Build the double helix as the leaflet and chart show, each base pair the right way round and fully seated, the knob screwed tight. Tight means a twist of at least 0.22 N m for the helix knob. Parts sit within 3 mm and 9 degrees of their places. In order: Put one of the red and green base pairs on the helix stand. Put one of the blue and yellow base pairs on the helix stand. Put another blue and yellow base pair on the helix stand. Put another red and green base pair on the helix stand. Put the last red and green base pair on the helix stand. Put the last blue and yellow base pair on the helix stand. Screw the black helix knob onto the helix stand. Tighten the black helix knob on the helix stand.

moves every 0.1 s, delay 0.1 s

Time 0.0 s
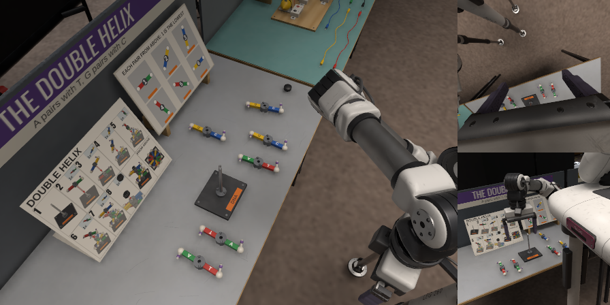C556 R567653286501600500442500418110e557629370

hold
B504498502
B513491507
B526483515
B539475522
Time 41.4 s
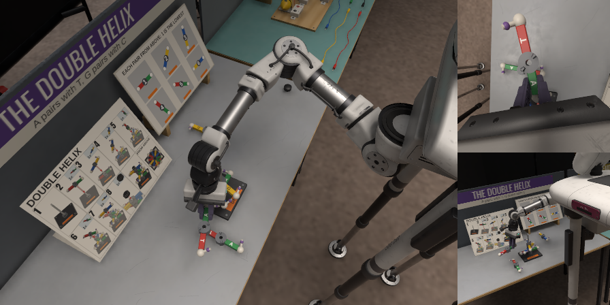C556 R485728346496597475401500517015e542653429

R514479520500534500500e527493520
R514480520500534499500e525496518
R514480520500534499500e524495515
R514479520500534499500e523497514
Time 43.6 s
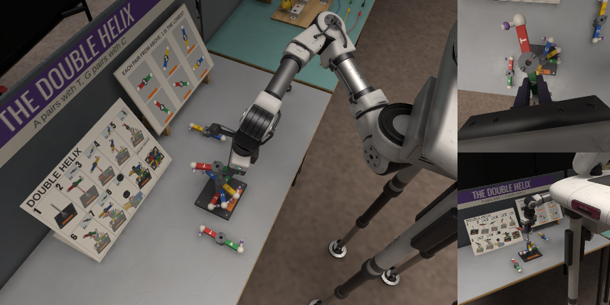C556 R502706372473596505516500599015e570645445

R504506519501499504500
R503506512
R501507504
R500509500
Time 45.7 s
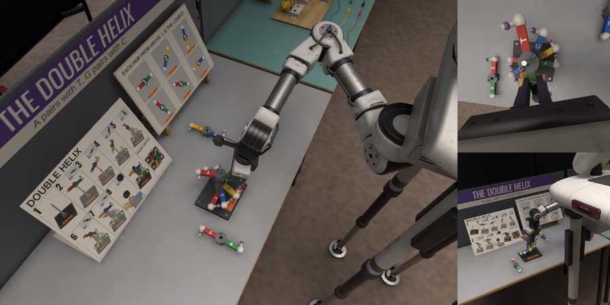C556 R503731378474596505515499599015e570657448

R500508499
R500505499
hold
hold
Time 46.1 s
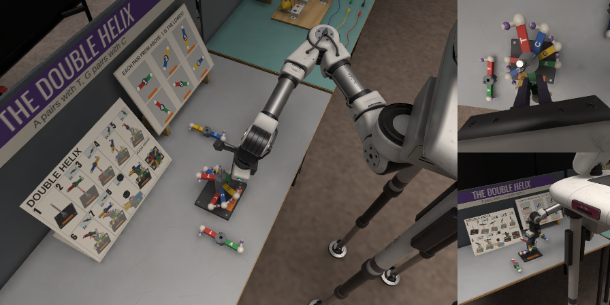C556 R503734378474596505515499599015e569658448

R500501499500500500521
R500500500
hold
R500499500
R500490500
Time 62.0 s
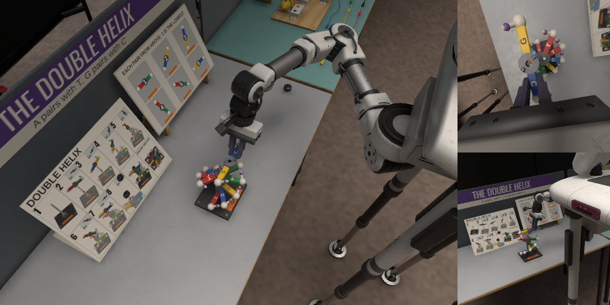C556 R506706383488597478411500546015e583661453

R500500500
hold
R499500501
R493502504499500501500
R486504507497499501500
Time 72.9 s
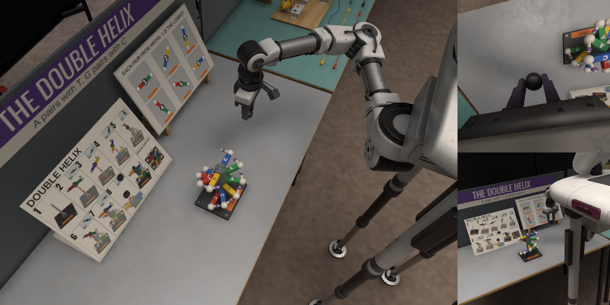C556 R515707422500600500461501408033e598661456

R466493445499480501500
R467493445499480501500
R468494447500480500500
R469495449500481500500
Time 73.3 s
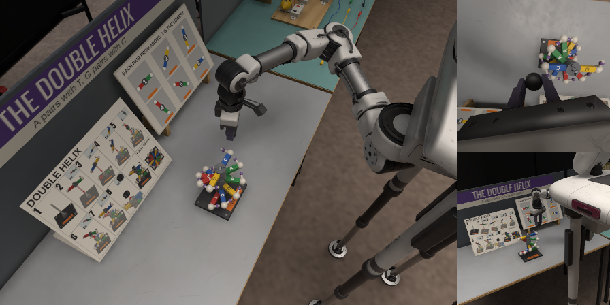C556 R500704397500600500491500400033e570658449

R473497456500484500500
R478499464500486501500
R485503476500489501500
R491507485500492501500
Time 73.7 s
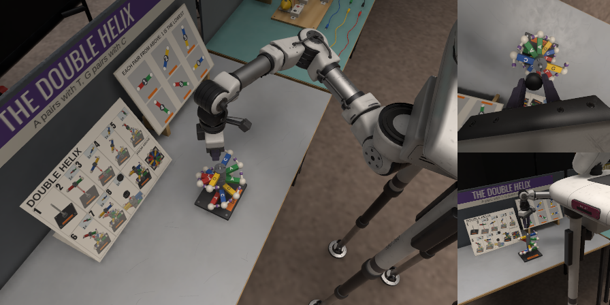C556 R489703381500600500513500401033e555657441

R496506494499496500500
hold
hold
hold
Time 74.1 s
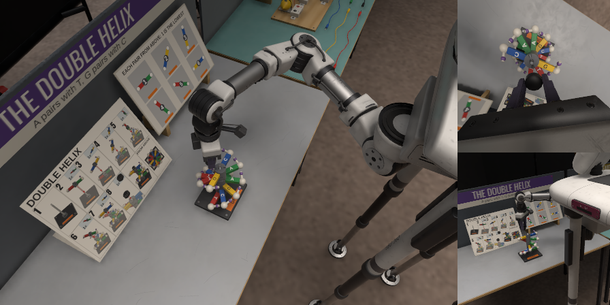C556 R488705378500600500519500402033e554659440

R507502501
R514504501
R517505502
R516505502501500500500
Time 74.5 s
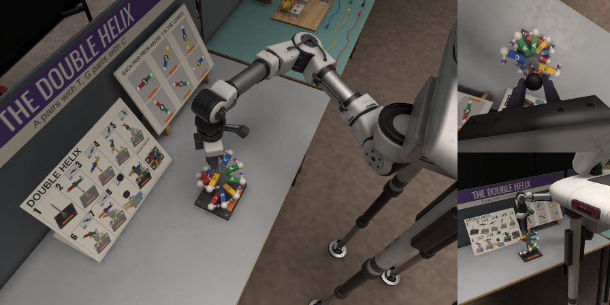C556 R491706378500600500519500402033e557659442

R510507501
R505507500
R501507500
R500506500
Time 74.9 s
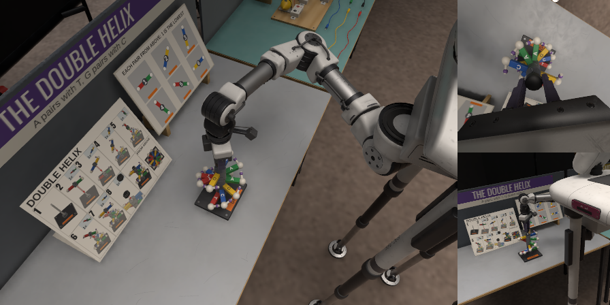C556 R495708379500600500519500402033e558660443

R500506500
R500506500
hold
hold
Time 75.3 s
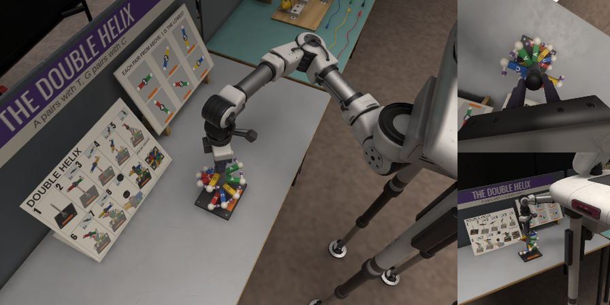C556 R495710379500600501519501402033e558661443

R498502501
R497502501
R498502499
R501500497
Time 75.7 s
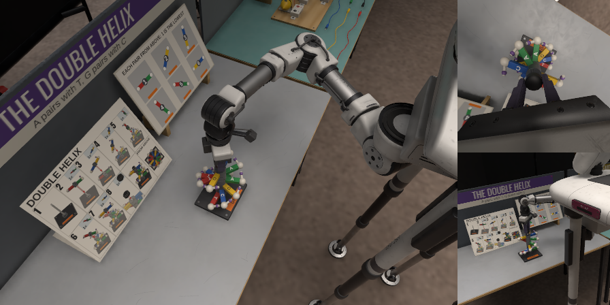C556 R494711379500600501519501402033e558661443

R503500498
R504500500
R503500502
R501501503
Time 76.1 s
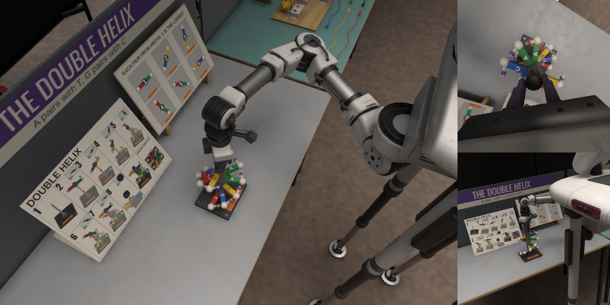C556 R495711379499600501518501402033e559661444

R499501502
R498501500
R499502499
R501502499
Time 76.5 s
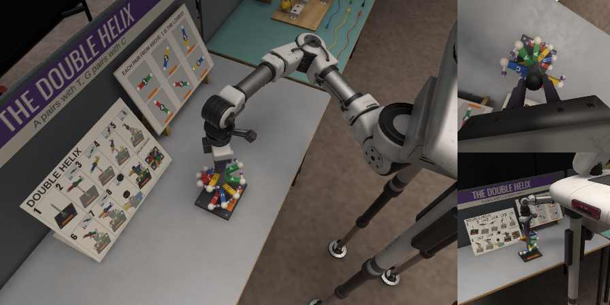C556 R494711379500600500519500402033e558662443

hold
hold
hold
R500503500
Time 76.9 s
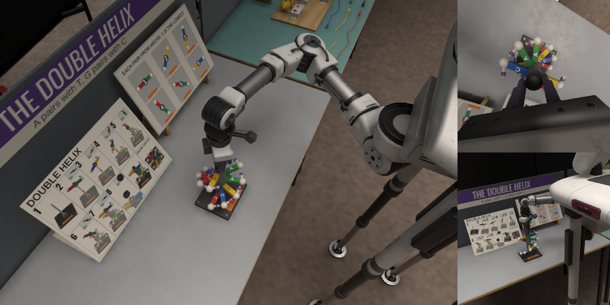C556 R495712379500600501519501402033e558662443

R500505500
R500505500
R501503500500504500500
R501502500499522500500
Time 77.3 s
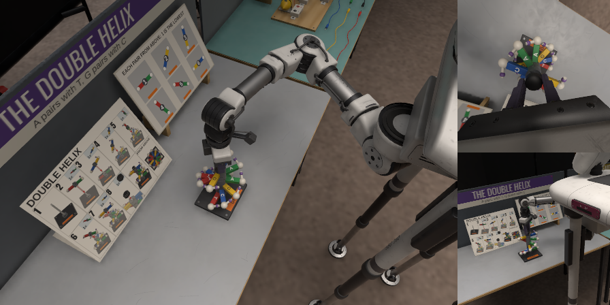C556 R494713379500600501518501402033e558662444

R501502500499543500500
R501503500500555500500
R501503500499558499500
R501503500499558499500
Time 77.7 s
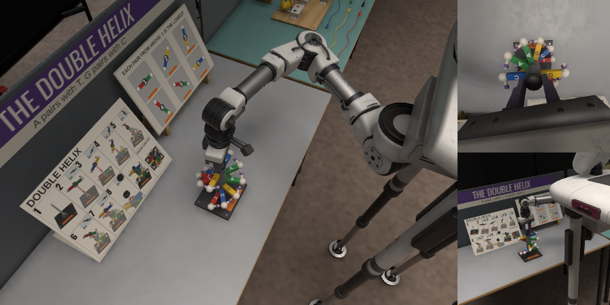C556 R494713379499600500453500412033e559659443

R501503500499559499500
R501503500500559500500
R501503500500559500500
R502503500499559500500
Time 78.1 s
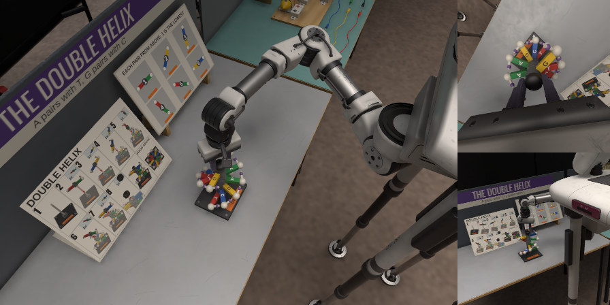C556 R494713379499600501407500463033e560655443

R502503500499559500500
R502503500499559499500
R502503500500558499500
R502503499500558499500
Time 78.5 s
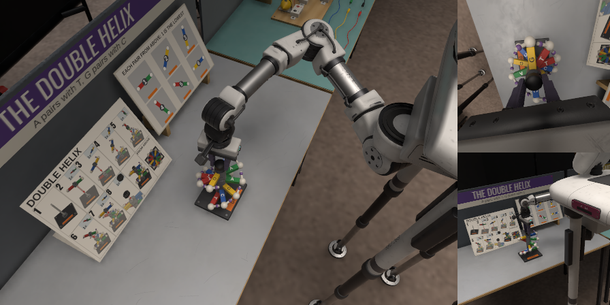C556 R494713379499600500413499550033e561648441

R502503500500559499500e501497499
R502503500499559499500e500505501
R502503500499559499500
R502503499499559499500e499504501
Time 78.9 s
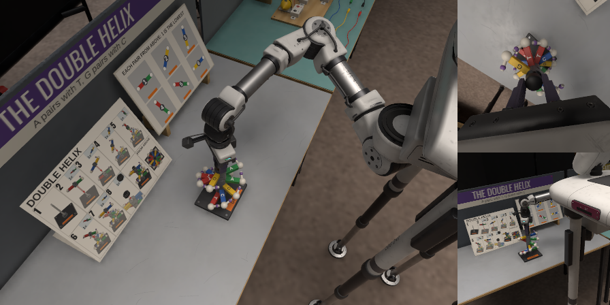C556 R494713379499600500466499594033e561647441

R502503499499559499500e499504501
R502503499499558499500
R502503499499558499500e500503501
R502503499499559499500e500505502
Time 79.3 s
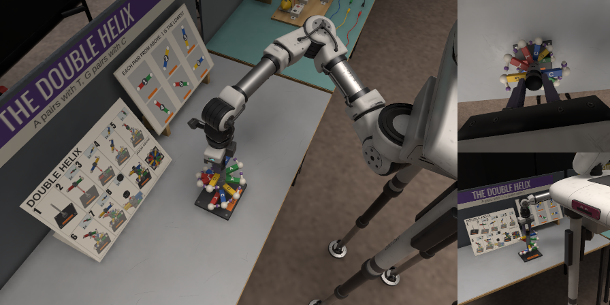C556 R494713379499600501553500585033e561646441

R502503499499559499500
R502503499499559499500e500502501
R502503499499559500500e500505502
R502503499499559500500
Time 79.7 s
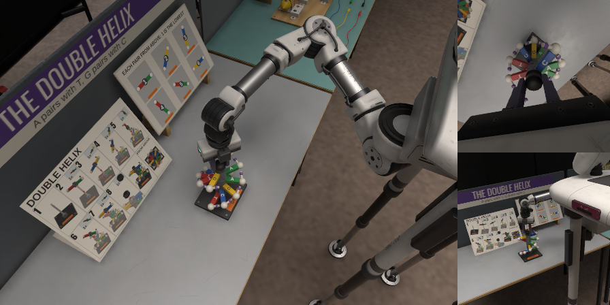C556 R494713379499600501598501521033e561647441

R502503499499555499500
R502503499500536499500
hold
R502503499500503499500
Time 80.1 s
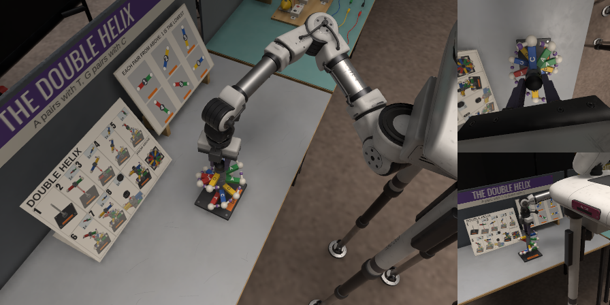C556 R494713379499600501595501470033e562643440

hold
hold
R500500500500500500500
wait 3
R500500500500500500510
R500500500500500500509
hold
hold
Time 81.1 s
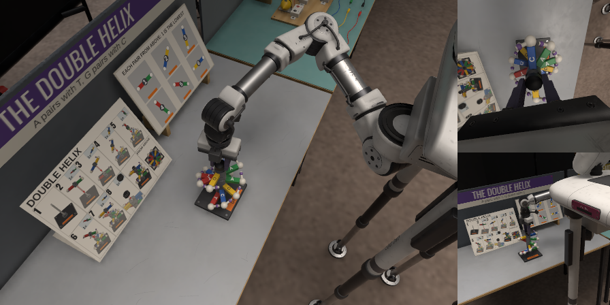C556 R494713379499600501595501469033e562643439

hold
hold
R500501500500492500500
R501502499500471499500
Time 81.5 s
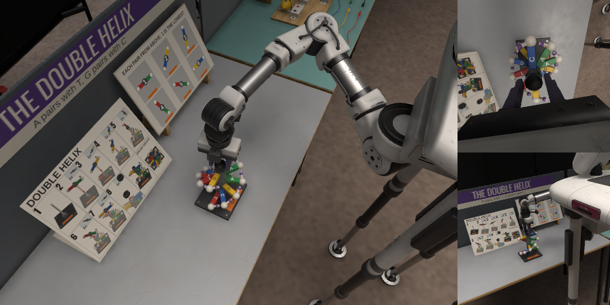C556 R494713379499600501595501469042e562643439

R502502499500452499500
R501501499500443500500
R500500500500442500500
R500500500500442500500
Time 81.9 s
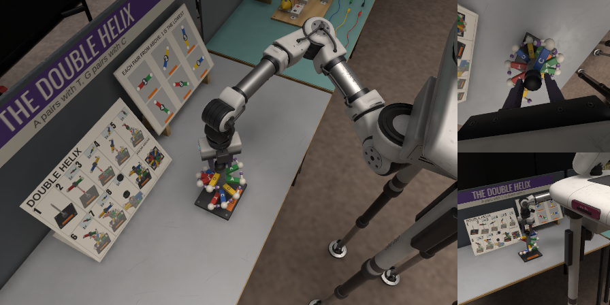C556 R495714379500600500591500542042e561649441

R500500500500442500500e497518504
R500500500500442500500
R500500500500442500500
R500500500500442500500
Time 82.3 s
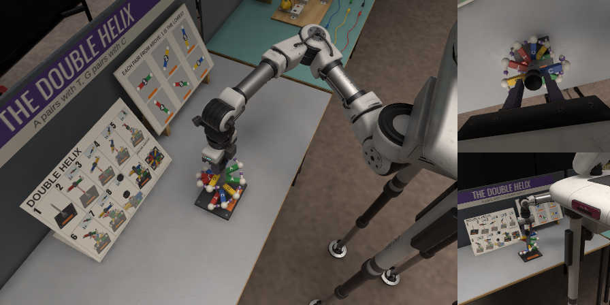C556 R495714379500600500542500591042e560654443

R499500500500442501500
R500500500500441501500
R500500500500441500500
R500500500501442500500
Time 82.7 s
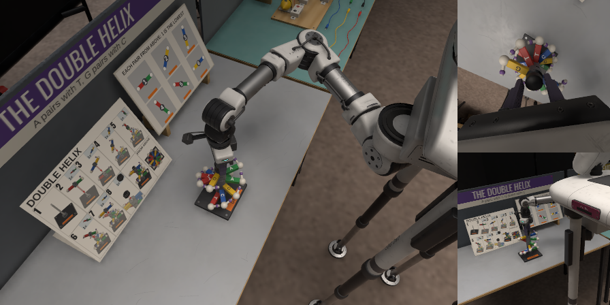C556 R495714379500600500454500589042e559660444

R500500500501442500500e497514501
R500500500500442500500
R500500500500442500500
R500500500500442500500
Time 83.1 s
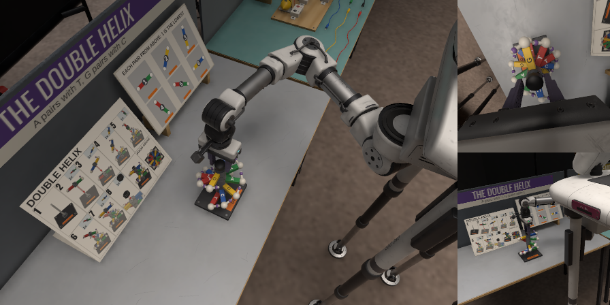C556 R495714379500600500408500539042e558664444

R500500500501441500500
R500500500500442500500
R500500500500442500500
R500500501500442500500
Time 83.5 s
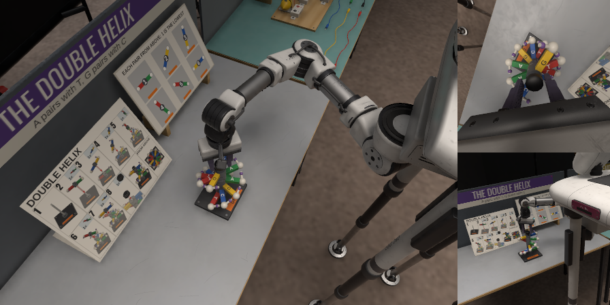C556 R495714379500600500408500460042e558667444

R500500501501442500500
R500500500500442500500e499499499
R500500499500441500500e501493500
R500500500500441500500
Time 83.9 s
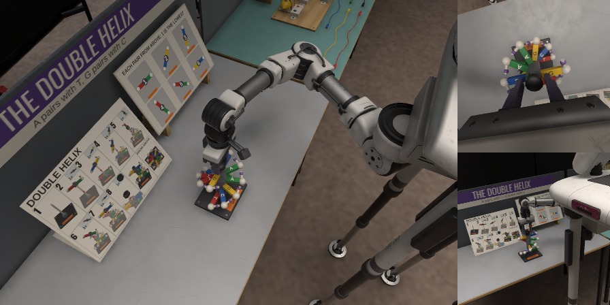C556 R495714379500600500465500406042e557669444

R500500500501450500500
R500500500500471500500
R500500500
R500500500500499500500
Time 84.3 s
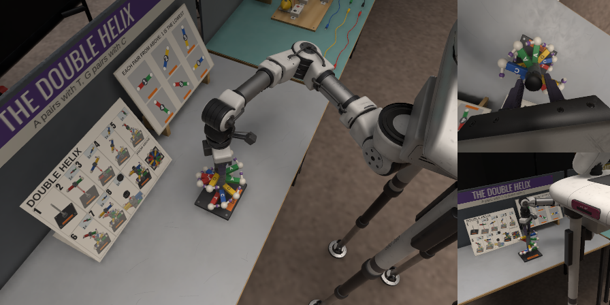C556 R495714379500600500521500402042e557669444

R500500500500500500460
R500500500500500500460
R500500500500500500460
hold
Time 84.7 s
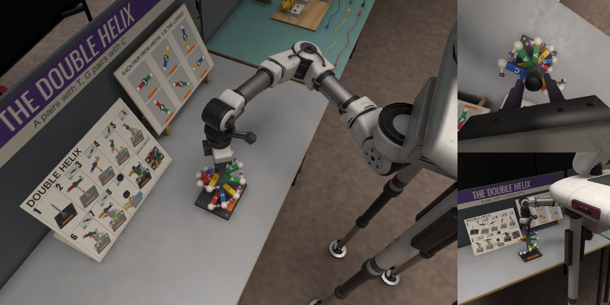C556 R495714379500600500521500402042e557668444

R500500500500500500462
hold
R500500500500509500500
R500500500500530500500
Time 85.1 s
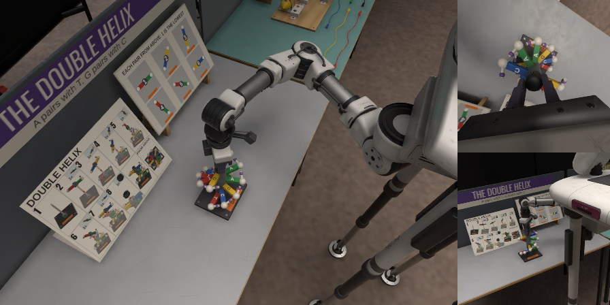C556 R495714379500600500520500402032e557668444

R500500500500549500500
R500500500500557500500
R500500500500558500500
R500500500499559500500
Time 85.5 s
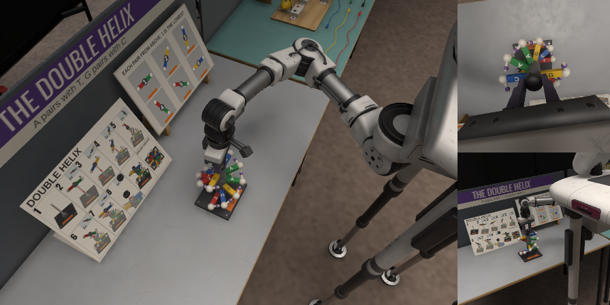C556 R495714379500600500448500414032e558665444

R500500500499559500500
R500500500499559500500
R501500500500559500500
R501500500500559500500
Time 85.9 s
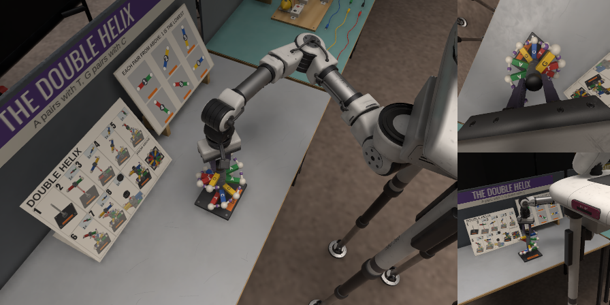C556 R494714379500600500405500469032e558661443

R501500500500559500500
R501501500500559500500
R501501500500559500500
R502501500500559500500
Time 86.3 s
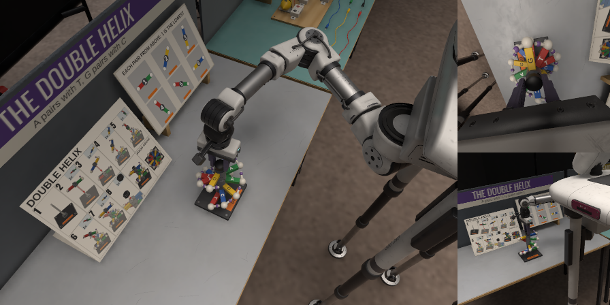C556 R494714379500600500412500548032e559656443

R502501500500559500500
R502501500500559500500e504489499
R502501500500559500500
R503501500500559500500
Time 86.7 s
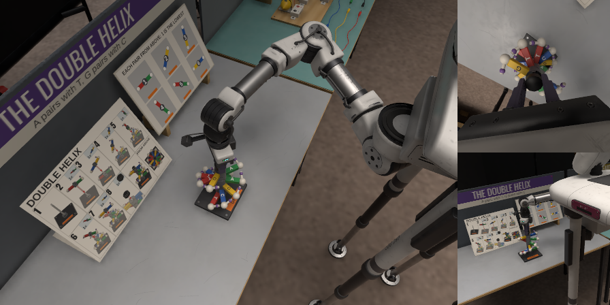C556 R494714379500600500475500597032e560651442

R503501499500559500500
R503501499499559500500e501497499
R503501499499559500500e500503501
R503501499499559499500
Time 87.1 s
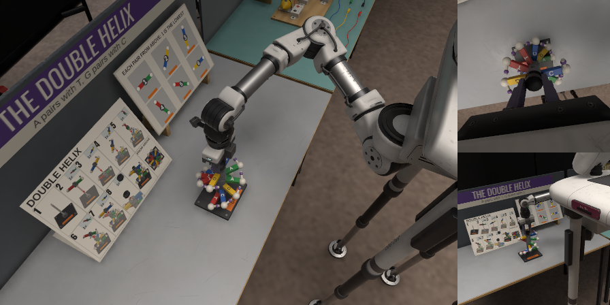C556 R494714379499600501554500584032e561646441

R502501498499559500500e500502501
R502501498499559500500e500503501
R502501498499559500500
R502501498499559500500
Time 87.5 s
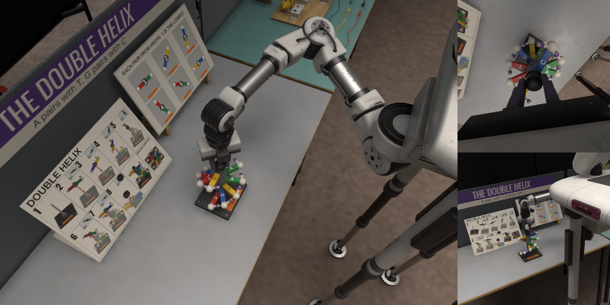C556 R494714379500600501600500508032e561645440

R502501498499550500500
R502501498499529500500
R501501498499510500500
hold
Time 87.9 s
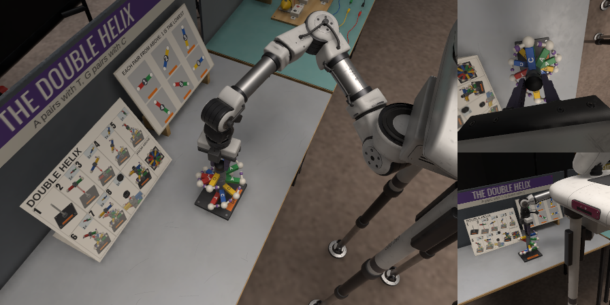C556 R494714379500600501593500463032e562641439

hold
R500500500500500500500
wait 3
R500500500500500500510
hold
hold
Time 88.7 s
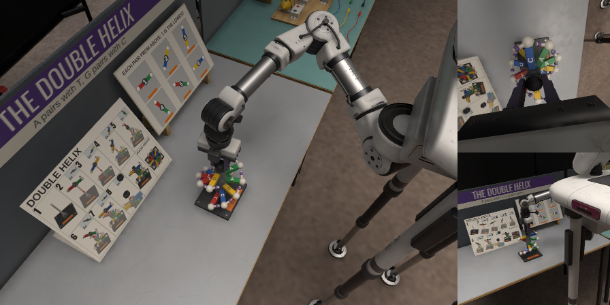C556 R494714379500600501593500462032e562641439

hold
R500500499500494500500
R501500499499475500500
R501501498499455500500
